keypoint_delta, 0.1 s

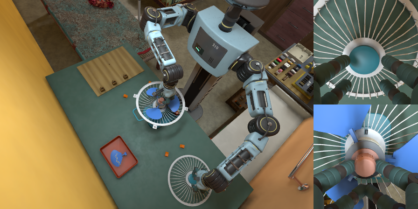R 125 727 396, 0 100 0, -58 -1 82, 19, tips 19 -18 130, 19 17 131, -19 4 130, -19 -5 130. L 311 868 -8, 0 100 0, -15 0 -99, 38, tips 19 27 131, 19 -27 131, -19 -27 131, -19 27 131. Base. Camera 971, 10 89 43, 99 -11 0

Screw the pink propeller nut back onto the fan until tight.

R500499500492501512510501488t500529485i499454465m500458461r500542462 L500500500500499496501499505t500500500i500500500m500499500r500501500 B500500500
